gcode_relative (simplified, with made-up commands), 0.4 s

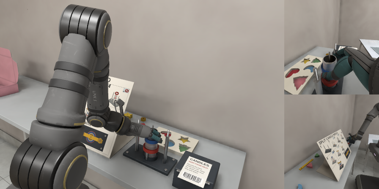R 448 -109 900, 68 -30 -67, -30 -95 12, 45, tips 12 11 105, 18 65 105, 3 71 105. Base. Camera -195 -219 1313, 91 22 -36, 26 -96 7

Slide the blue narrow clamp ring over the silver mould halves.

G91 G1 X0.0 Y0.0 Z0.0 A0.0 B0.0 C0.0 S50.6
M100 (thumb) 0.1 -17.2 2.0
M100 (index) 1.0 9.0 0.9
M100 (middle) -0.2 12.5 1.4
